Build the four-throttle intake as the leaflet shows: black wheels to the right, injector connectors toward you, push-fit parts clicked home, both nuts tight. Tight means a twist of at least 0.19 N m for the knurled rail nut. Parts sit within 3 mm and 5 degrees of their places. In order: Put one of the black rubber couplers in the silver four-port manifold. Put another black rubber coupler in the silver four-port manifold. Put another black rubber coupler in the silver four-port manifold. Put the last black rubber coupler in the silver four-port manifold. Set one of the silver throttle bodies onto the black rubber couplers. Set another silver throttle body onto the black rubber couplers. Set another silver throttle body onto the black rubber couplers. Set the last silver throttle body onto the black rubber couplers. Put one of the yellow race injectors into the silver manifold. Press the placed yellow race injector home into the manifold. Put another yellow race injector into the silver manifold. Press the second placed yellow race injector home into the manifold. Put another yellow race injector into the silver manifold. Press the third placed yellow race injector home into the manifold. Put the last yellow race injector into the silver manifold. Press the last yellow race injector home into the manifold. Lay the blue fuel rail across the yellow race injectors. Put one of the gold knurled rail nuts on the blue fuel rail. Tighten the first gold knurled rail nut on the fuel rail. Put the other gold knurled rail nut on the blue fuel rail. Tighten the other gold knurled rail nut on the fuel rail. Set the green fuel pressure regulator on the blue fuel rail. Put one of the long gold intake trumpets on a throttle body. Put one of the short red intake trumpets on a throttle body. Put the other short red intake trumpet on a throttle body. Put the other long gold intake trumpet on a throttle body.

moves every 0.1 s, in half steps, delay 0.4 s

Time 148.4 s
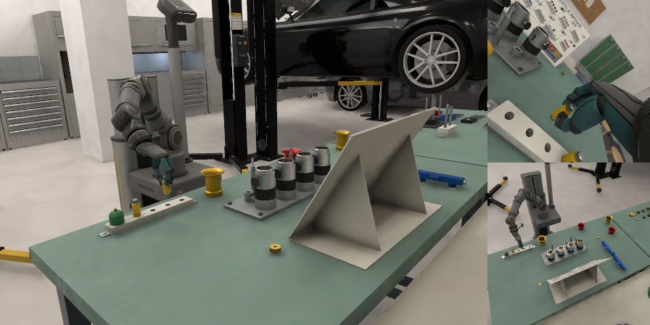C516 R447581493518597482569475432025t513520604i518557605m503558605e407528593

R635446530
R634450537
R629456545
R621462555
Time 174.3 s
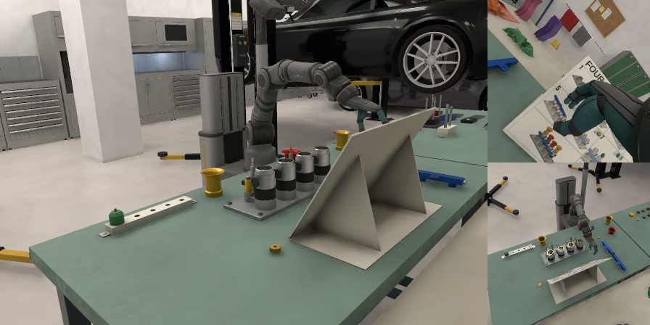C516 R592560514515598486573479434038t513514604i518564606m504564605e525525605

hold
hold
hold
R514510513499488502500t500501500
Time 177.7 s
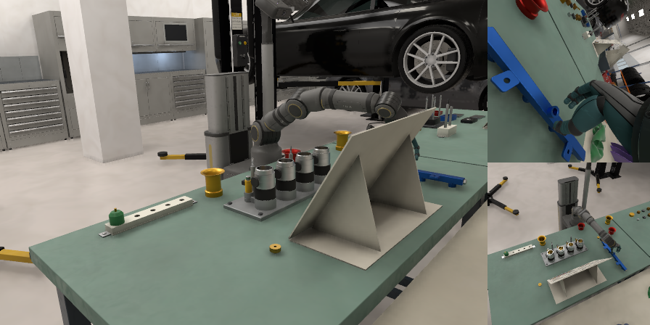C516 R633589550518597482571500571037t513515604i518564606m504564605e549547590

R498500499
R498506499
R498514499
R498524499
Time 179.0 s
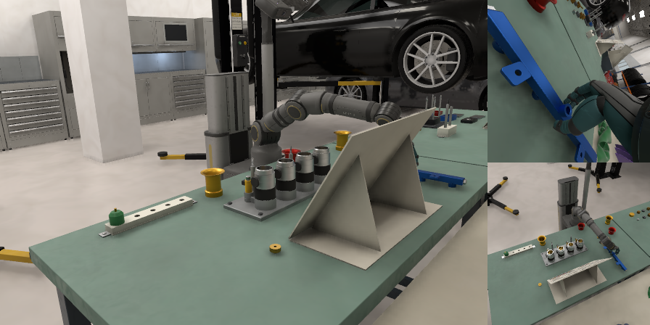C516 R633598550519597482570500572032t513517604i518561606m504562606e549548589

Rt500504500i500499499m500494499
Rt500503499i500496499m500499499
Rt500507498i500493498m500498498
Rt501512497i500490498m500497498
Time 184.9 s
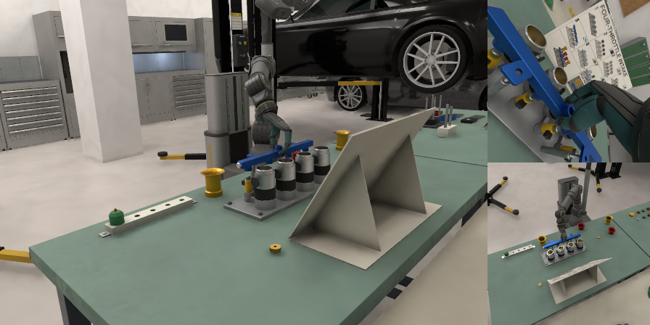C516 R524573528484597482572499431018t513523605i518552606m504553606e519516629

R500512500
R500512500
R500512500
R501510498
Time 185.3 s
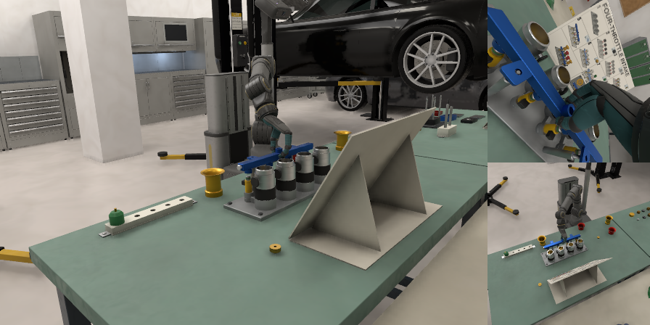C516 R524576528484597482572499431018t513523605i518552606m504553606e519516629

R501510498
R501510498
R500512500
R500510500
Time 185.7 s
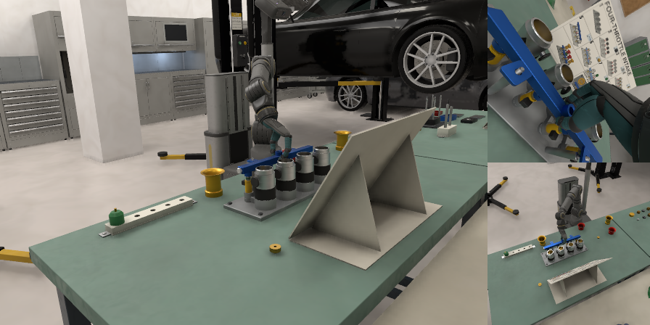C516 R524578528484597482572499431018t513523605i518552606m504553606e519516628

hold
hold
hold
Rt500513496i499492498m500496498
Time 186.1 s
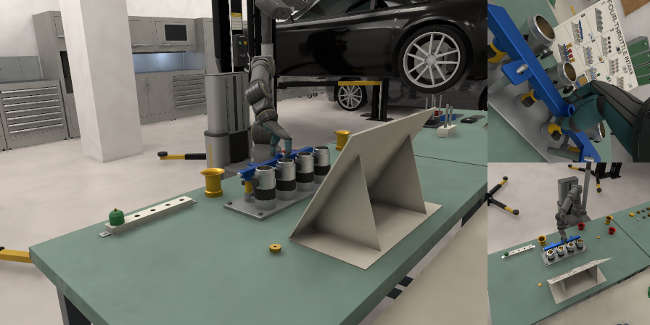C516 R524580528484597482572499431018t513523605i518552606m504553606e519516628

hold
Rt500507498i500496499m500498499
Rt501500500i501500500m500499500
R501498498t500499500i500501500m500501500
Rt500498500i500501499m500502500
R501492498t500498500i500502500m500503500
R500484500t500497500i500503500m500503500
R500470500t500494500i500508500m500507500
R500456500t500496500
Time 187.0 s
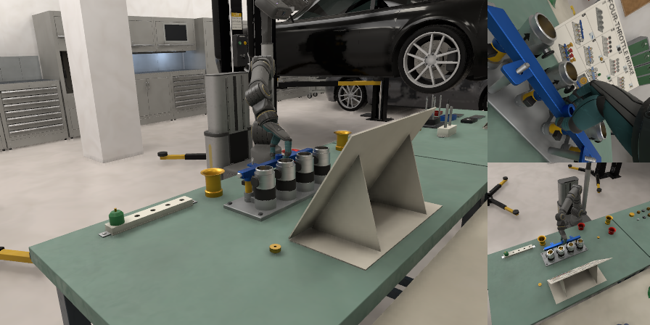C516 R524580528484597482572499431020t513521605i518554606m504554606e519516628

R501456498t500499500i500505500
R501468498
Rt500501500
R500494500
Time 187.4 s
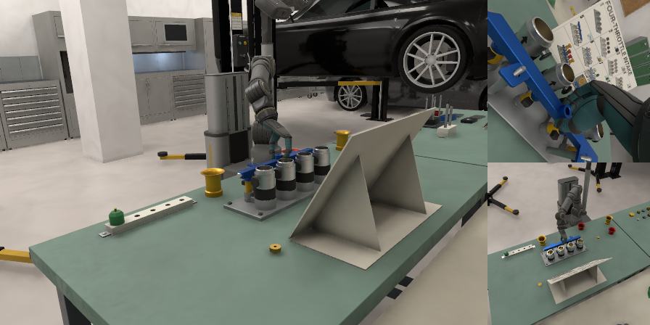C516 R524577528484597482572499431029t513517605i518559606m504559606e519516628

hold
hold
R501486498
R501472498
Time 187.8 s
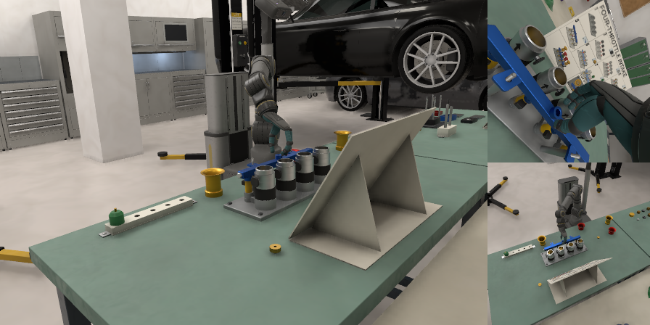C516 R524573528484597482572499431033t513517604i518562606m504562606e519516629

R501454498
R500442500
R500436500
R500438500
R501456498
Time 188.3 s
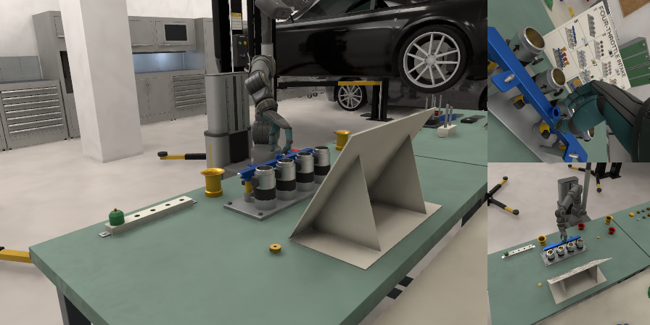C516 R524571528484597482572499431033t513517604i518562606m504562606e519516629

hold
hold
hold
R500498500
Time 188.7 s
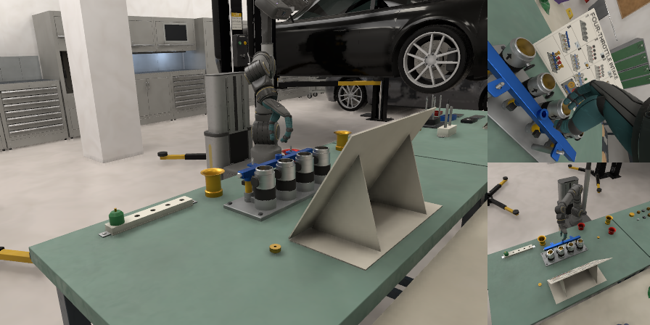C516 R524562528484597482572499431033t513517604i518562606m504562606e519515630

hold
hold
B500494500
B500483500
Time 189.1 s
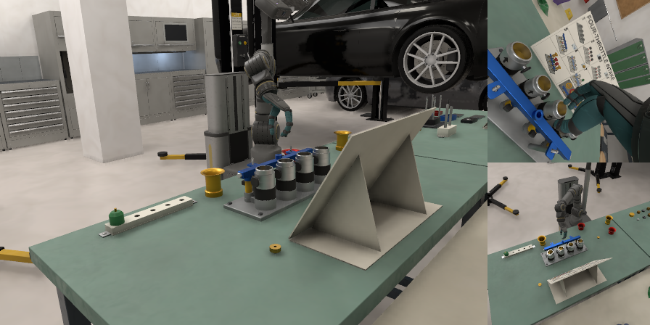C516 R524559528484597482572499431033t513517604i518562606m504562606e519515630

B500471500
B500460500
B500451500
B500444499
B500438499
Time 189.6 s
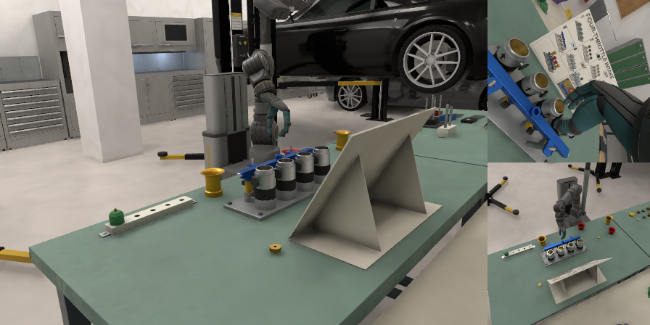C516 R521558525484597482572499431033t513517604i518562606m504562606e517515628

R499500497 B500434500
B500433500
B501435500
B501439500
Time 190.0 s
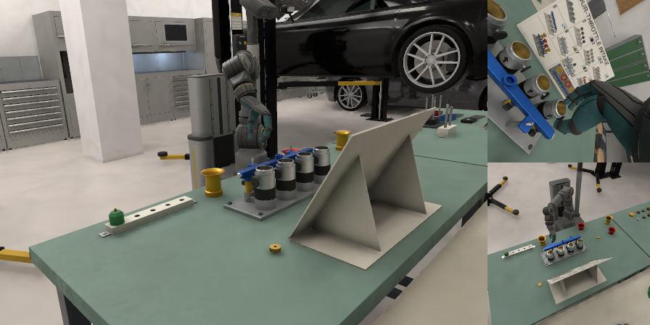C516 R506558509484597482572499431033t513517604i518562606m504562606e503515614

B500445500
B500453499
B500463499
B500474500
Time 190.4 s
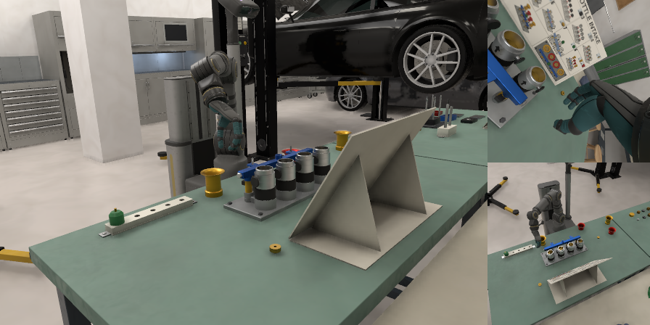C516 R486559489484597482572499431033t513517604i518562606m504562606e483515593

B500486500
hold
hold
hold
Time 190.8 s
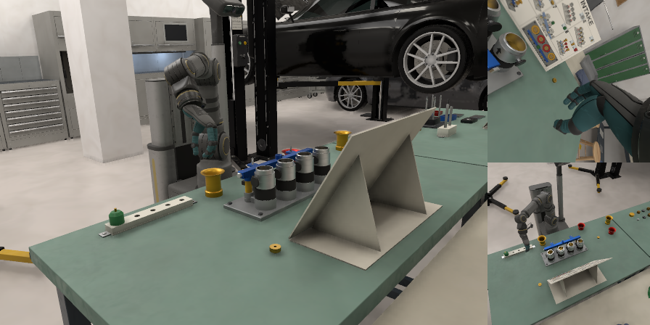C516 R472559475484597482572499431033t513517604i518562606m504562606e469515578

hold
hold
hold
R515510486501504498500t500498500i500501500m500502500
